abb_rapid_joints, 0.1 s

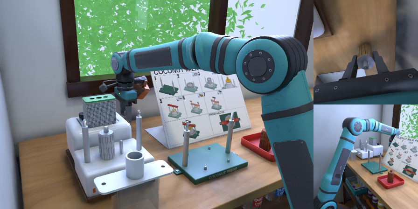R joints -14 21 81 0 78 101, 844 191 879, 0 -1 -100, 100 5 0, 39. Camera -53 550 1265, 83 -46 -32, -48 -88 2
MoveAbsJ [-13.8,21.1,80.9,-0.3,77.8,101.0], vmax, fine, tool0;
g_MoveTo 39.1;

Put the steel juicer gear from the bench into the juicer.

MoveAbsJ [-13.9,20.5,74.7,-0.3,84.6,101.1], vmax, fine, tool0;
g_MoveTo 29.0;
